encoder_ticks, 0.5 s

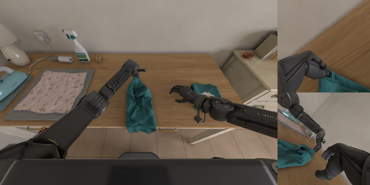R joints 46 85 -79 134 -22 -12 90, 421 -194 952, 40 34 -85, 65 55 52, 40, tips 13 13 105, 18 66 105, 4 66 106, -11 67 102, -24 68 92. L joints 53 -1 -44 49 16 -60 42, 678 8 845, -1 -12 -99, -100 -4 2, 0, tips 13 -33 105, 18 -44 106, 4 -41 106, -11 -38 103, -24 -40 91. Torso joints 743. Base. Head 0 54. Camera 126 -2 1403, 58 0 -81, 0 -100 0
2567,3017,1148,3571,1797,1907,3071,40,13,13,105,18,66,105,4,66,106,-11,67,102,-24,68,92,2646,2035,1546,2609,2224,1368,2520,0,13,-33,105,18,-44,106,4,-41,106,-11,-38,103,-24,-40,91,743,0,0,2048,2047,2667

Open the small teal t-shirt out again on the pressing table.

2565,3017,1148,3571,1794,1907,3074,40,13,13,105,18,65,106,4,66,106,-11,66,102,-23,68,92,2678,2017,1518,2514,2274,1414,2509,0,18,-72,82,15,-21,94,4,-30,99,-11,-38,103,-23,-40,92,744,0,0,2048,2047,2667
